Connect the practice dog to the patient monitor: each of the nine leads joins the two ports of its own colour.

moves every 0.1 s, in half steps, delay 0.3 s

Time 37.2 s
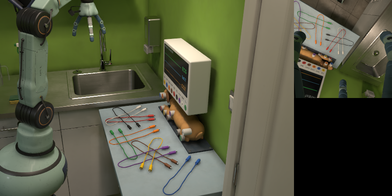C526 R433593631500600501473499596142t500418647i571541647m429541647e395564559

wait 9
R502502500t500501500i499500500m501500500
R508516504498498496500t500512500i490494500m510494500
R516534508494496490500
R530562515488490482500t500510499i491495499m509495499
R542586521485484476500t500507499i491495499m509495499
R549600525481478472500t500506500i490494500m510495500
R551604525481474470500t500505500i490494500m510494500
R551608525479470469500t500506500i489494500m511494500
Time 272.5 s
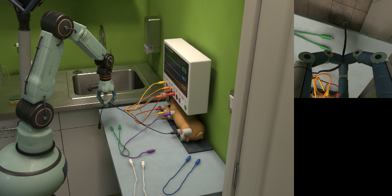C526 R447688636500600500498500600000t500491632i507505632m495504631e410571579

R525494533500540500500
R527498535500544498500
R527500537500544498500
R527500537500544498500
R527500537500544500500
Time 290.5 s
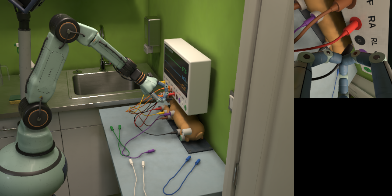C526 R523669613573568505554447434001t500490633i505502630m492506633e419572573

R506498500502504490500
R506498502502504490500
R506498502502504492500
R504498502
hold
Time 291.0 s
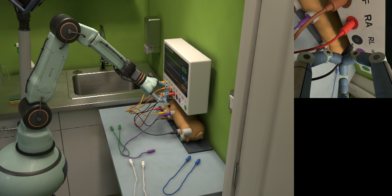C526 R524669612577564503549445432001t500490633i505502630m492506633e419573573

hold
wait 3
R502498502
R504496506500498502500
R508500504
R512504498
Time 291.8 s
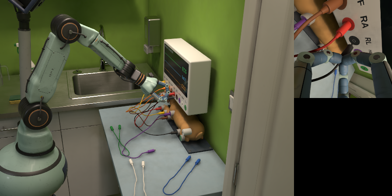C526 R525668613579561502546444431001t500490633i505502630m492506633e420573574

R514504498
R514500500
R516498504t500509494
R522500507t500510493i491495493m513492489
R528500509t500511492i490495492m514491488
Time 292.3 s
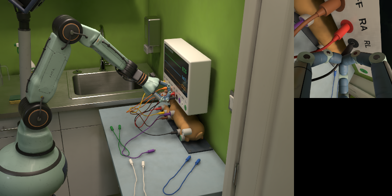C526 R527669613578562503547444431001t500490633i505502630m492506633e421574574

R534500509
R534502507m515491488
R534502507
R526502505
R518502502500502498500
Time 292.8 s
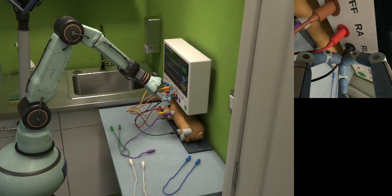C526 R530668614578562503547444432001t500489632i504502629m491505633e423575575

R508504500
R502504498
R502504498
hold
R504502498
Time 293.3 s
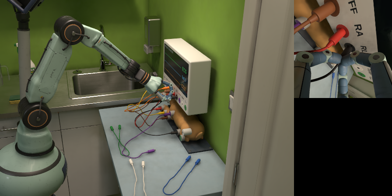C526 R530668614579562503547444432001t500489632i504502629m491505633e423575575

hold
R502502498
R500502500
R498502504
R504502506
R510500508t500508495i494496496m511493491
R520500510t500509494i493495495m513492490
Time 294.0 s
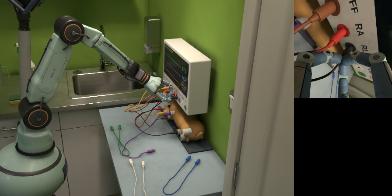C526 R530668614579562503546444431001t500490633i504502630m491505634e423575575

R528502511t500510493i491495494m514491489
R532500513t500511492i491494492m516491487
R536502515i491494493m516491488
R536502513
R534504511t500511495i494496496m516492491
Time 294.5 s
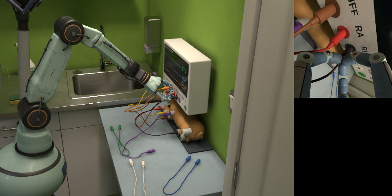C526 R530668615578562502546444431001t500490633i504502629m490505633e424576576

R534506509t500508497i497498499m513494494
Rt500506498i500500501m509496497
R526506507
R516506506
R506506504
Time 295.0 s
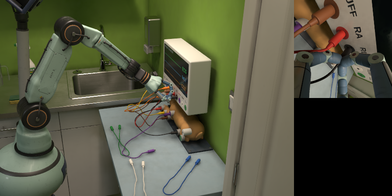C526 R530668615578562503547444432002t500489632i502502628m489505632e424576576

R500504502t500506498
R500504500m509496496
Rt500506497i498498499m509495495
R502502502t500506496i497498498m510495494
Ri496497497m510494493
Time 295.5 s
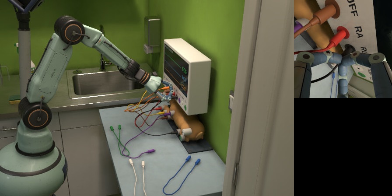C526 R530668615579562503546444431002t500490633i504503630m490505633e423575576

hold
Rt500502497i500499499m506496495
R500502502t500495499i508504501m498501498
R496502500t500490500i513507502m492504499
R494500500t500489501i512507503m491505500
R492498500t500490500i509505502
R488496498i504502501m497502500
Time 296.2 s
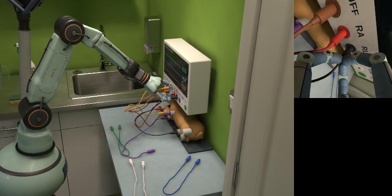C526 R530668615579562503546444431003t500490632i505504630m491506633e423575576

R480486496t500496500m499500500
R472476491
R470466479500496502500
R475466461498490504500t500502500
R494482436496482506500t500503500
